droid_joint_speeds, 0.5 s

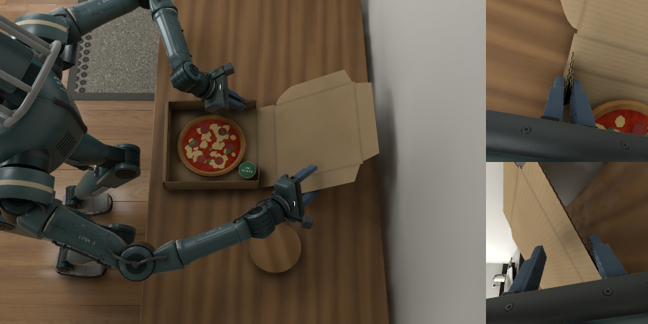R joints 76 27 -64 52 -72 36 14, 753 -133 90, 67 66 -35, 16 -59 -79, 59. L joints 89 35 -89 107 -132 80 79, 567 117 42, 68 3 -73, 5 -100 0, 10. Torso joints 260. Base. Camera 571 -728 1586, 0 40 -92, 100 0 0

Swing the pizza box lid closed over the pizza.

[0.05, 0.30, 0.03, 0.57, -0.15, 0.21, -0.85, 0.47, 0.00, 0.00, 0.00, 0.00, 0.00, 0.00, 0.00, 1.00, 0.000, 0.000, 0.000, 0.000]
